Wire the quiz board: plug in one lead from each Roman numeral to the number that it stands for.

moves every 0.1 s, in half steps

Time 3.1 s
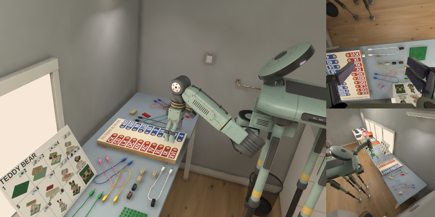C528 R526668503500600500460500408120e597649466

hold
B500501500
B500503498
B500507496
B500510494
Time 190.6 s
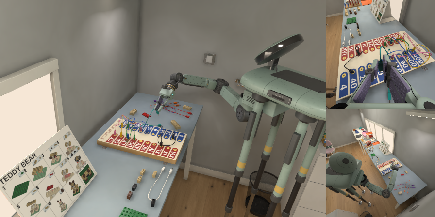C528 R507700618455561434420505560011e617684688

R485550438471494528500
R489566451470494526500
R491578465470494526500
R493576479474494523500
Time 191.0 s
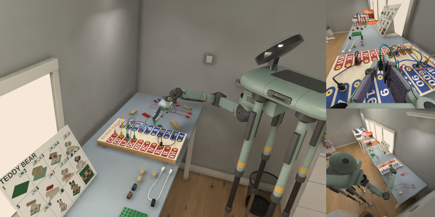C528 R504710608449539423417502556011e618711684

R498558492484496516500
R499540498494498506500
R501522502
R500510500500500500500
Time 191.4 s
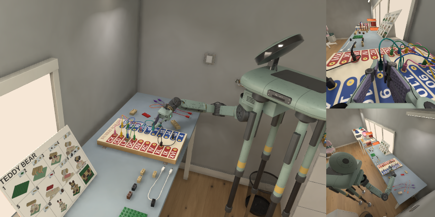C528 R504721606448526418416500554011e621725679

R500504500
hold
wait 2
R502502499
R501506497
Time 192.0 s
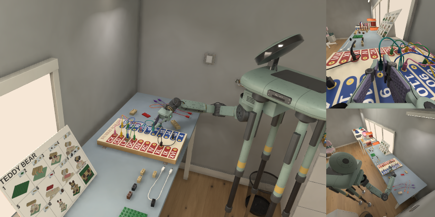C528 R504722606448526419416500554011e621726679

R501510497
R501512497
R500512500502500499500
R500512500
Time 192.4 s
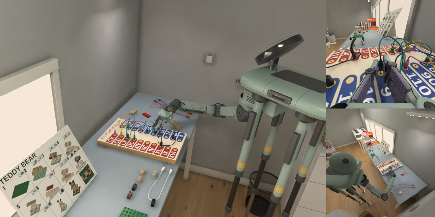C528 R504724606448525419416500554011e622727679

R500514500
R499514498
R499516498501500497500
R499518496
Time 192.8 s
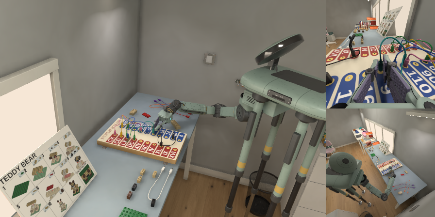C528 R504726606448526419416499554011e622727678

R499516496503498497500
R499520496
R499524496505500496500
R499528496505500494500
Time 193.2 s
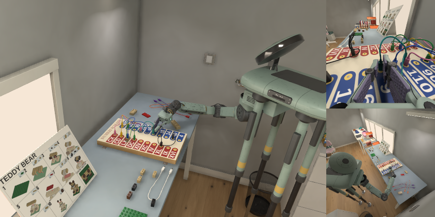C528 R504727606448527419416499554011e622728678

R499526496
R498530494506498494500
R498534494
R498538494508498491500
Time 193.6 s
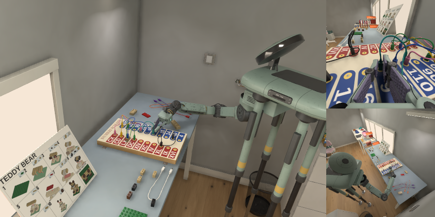C528 R504728606448527419416498554011e622728678

R496542493
R498542492508500491500
R497504499499500498500
hold
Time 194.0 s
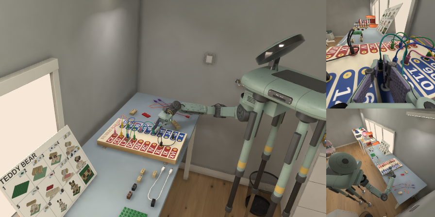C528 R504729606447527419416499554011e622728678

hold
R499502498502500499500
hold
hold
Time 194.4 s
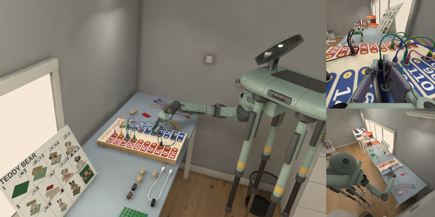C528 R504729606448528419416499554011e622728678

R499502496
hold
hold
R500500500
hold
hold
hold
R500500500500500500515
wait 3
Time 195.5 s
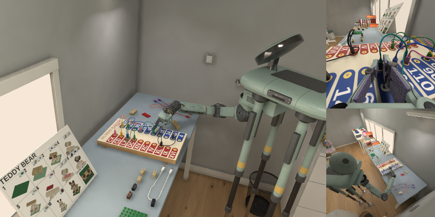C528 R504729606448528419416499554013e622727678

hold
hold
hold
hold
R501496504
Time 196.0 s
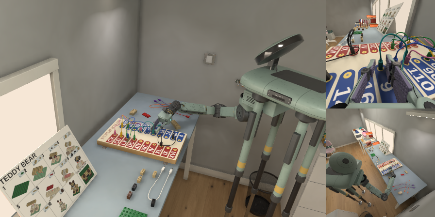C528 R504729606448528419416499554026e622727678

R508484512501500497500
R517464526505500494500
R526442542514498491500
R527426546523498487500
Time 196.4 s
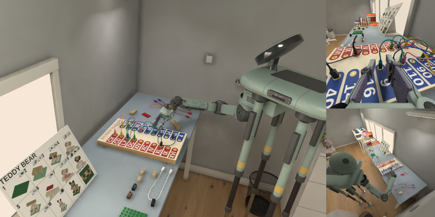C528 R507722611450534420416500554026e624720682

R518414538530500482500
R509416529531498480500
R501426525533498479500
R500444527533498479500
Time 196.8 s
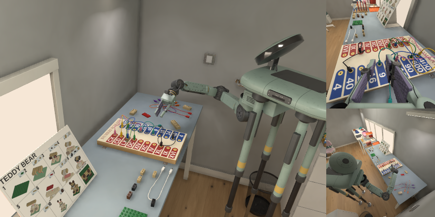C528 R510705618456557431415500553026e620692688

R501462529534500481500
R499476532534500481500
R499488532533498479500
R500494534533498479500
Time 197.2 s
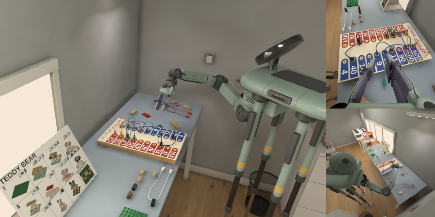C528 R510698625467578447415499552026e613672685

R499498532533500479500
R499498532533500479500
R501498531534500481500
R501502531534498481500
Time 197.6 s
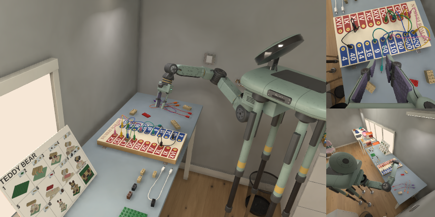C528 R510698631480592467414500552026e606659679

R501510531533498479500
R499526530533500479500e457484469
R498548528534500481500e455506476
R500566525536498480500e454508474
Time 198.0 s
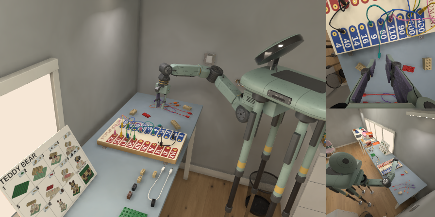C528 R510703638495599491414500551026e598655673

R500578519534498481500
R499584511534500481500
R499580504532500482500
R499568503526500483500
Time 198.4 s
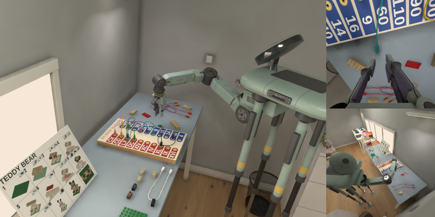C528 R510720641509598515414500550026e588657667

R498548501516500491500
R500532500507500496500
R502516499
R500508500
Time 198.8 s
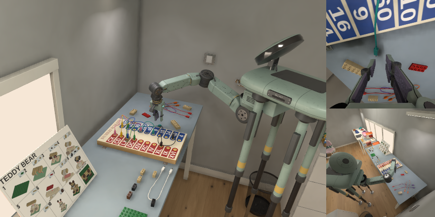C528 R510728641514596522414501551026e583659664

hold
hold
hold
R500510487501504502500
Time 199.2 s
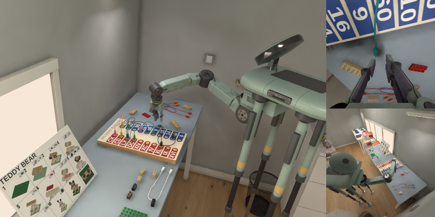C528 R510728641514596522414501551026e583660664

R500522475501508502500
R500528466501510502500
R499528469501510502500
R498528482
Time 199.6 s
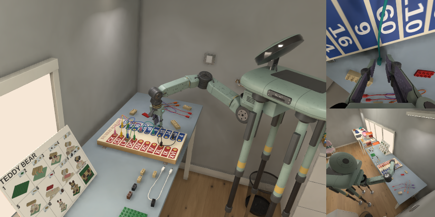C528 R510734634514597522417499556026e581662662

R500530494
R500522500
R500512500
R500504500
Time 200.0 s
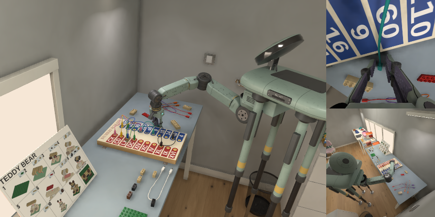C528 R510738634514597522417499556026e580664662

hold
hold
R500500500500500500473
hold
hold
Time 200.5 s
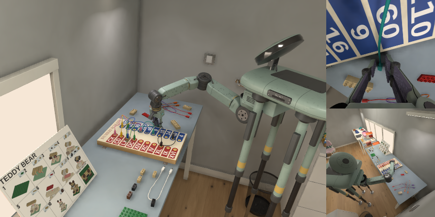C528 R510738634514597522417499556020e580664663

hold
hold
hold
hold
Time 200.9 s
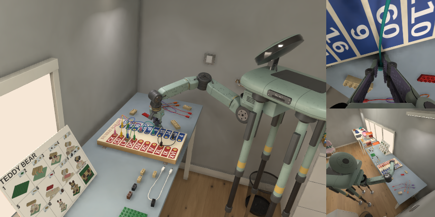C528 R510738634514597522417499556011e580664662

hold
hold
hold
R500488500
